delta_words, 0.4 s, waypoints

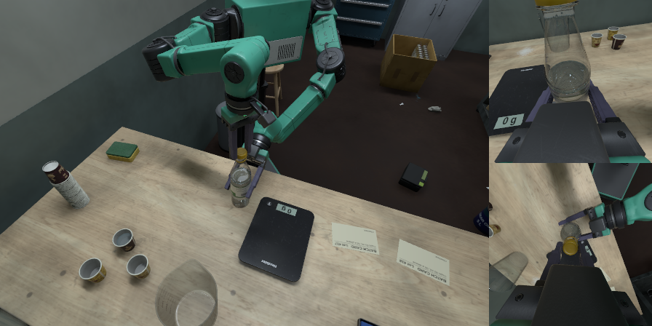R -3 456 451, 0 100 0, 83 0 55, 31. L -11 603 437, -40 42 -81, -90 0 44, 57. Camera 681, 1 74 67, 100 -1 0

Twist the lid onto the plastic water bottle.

R down 9 tipaway 0 close 4 L away 1 tipaway 0 close 4
